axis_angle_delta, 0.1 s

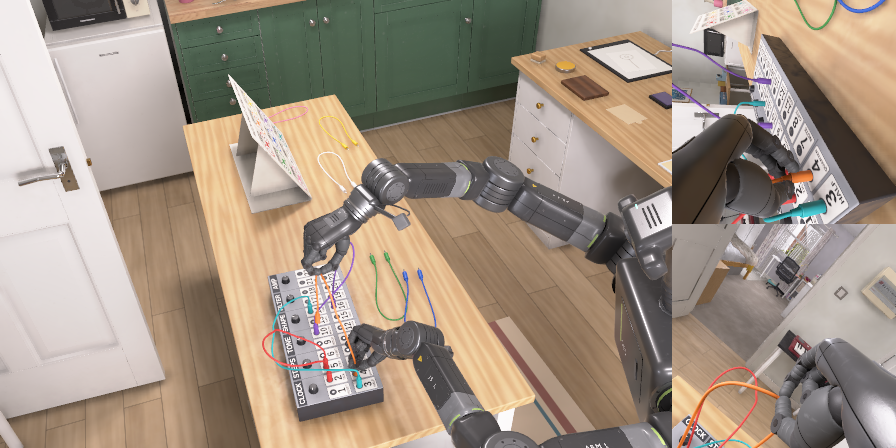R 713 -48 341, 28 19 -94, 78 52 34, 0, tips 18 40 107, 19 52 109, 6 45 63, -10 43 56, -22 42 51. L 651 -35 86, 58 18 -79, -32 95 -2, 0, tips 10 -39 123, 24 -55 126, 7 -47 124, -10 -43 56, -22 -41 51. Base. Camera 535 861 1213, 11 -77 -63, -99 -9 -6

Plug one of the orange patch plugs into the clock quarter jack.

right position: 0.1 0.0 0.0; rotation: -0.89 0.46 -0.01 0.1; thumb: 0.3 2.2 -1.6; index: 0.5 -1.9 -1.7; middle: 0.0 -0.1 0.1; ring: 0.0 0.0 0.0; little: 0.0 0.0 0.0
left position: -0.1 0.3 -0.7; rotation: 0.62 0.76 0.17 1.0; thumb: 0.7 -2.0 -0.7; index: -0.3 1.3 -0.5; middle: -0.2 0.7 -0.3; ring: 0.0 0.0 0.0; little: 0.0 0.0 0.0
base: 0.0 0.0 0.0
